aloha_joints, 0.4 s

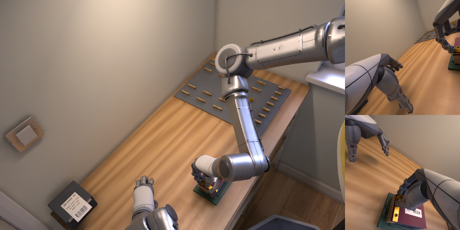R joints 61 22 -109 114 27 -100 148, 459 -21 78, 0 0 -100, 88 -47 0, 18, tips 15 32 136, 26 63 136, 7 69 139, -11 44 71. L joints 29 38 -51 93 71 -31 -21, 610 87 66, 5 -33 -94, -53 79 -31, 104, tips 9 10 133, 25 -112 135, 6 -113 135, -11 -113 131. Torso joints 905. Base. Camera 342 416 956, 28 -60 -75, -94 -33 -9
[0.508, 0.655, -0.890, 1.622, 1.234, -0.544, -0.359, 1.00, 0.009, 0.010, 0.133, 0.025, -0.112, 0.135, 0.006, -0.113, 0.135, -0.011, -0.113, 0.131, 1.070, 0.391, -1.896, 1.997, 0.471, -1.749, 2.580, 0.17, 0.015, 0.032, 0.136, 0.026, 0.063, 0.136, 0.007, 0.069, 0.139, -0.011, 0.044, 0.071, 0.905, 0.000, 0.000, 0.000]

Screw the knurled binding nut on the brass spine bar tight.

[0.508, 0.655, -0.890, 1.623, 1.233, -0.544, -0.358, 1.00, 0.009, 0.010, 0.133, 0.025, -0.112, 0.135, 0.006, -0.113, 0.135, -0.011, -0.113, 0.131, 1.069, 0.391, -1.898, 1.996, 0.470, -1.749, 2.580, 0.16, 0.015, 0.032, 0.135, 0.026, 0.066, 0.136, 0.007, 0.066, 0.136, -0.011, 0.044, 0.071, 0.905, 0.000, 0.000, 0.000]
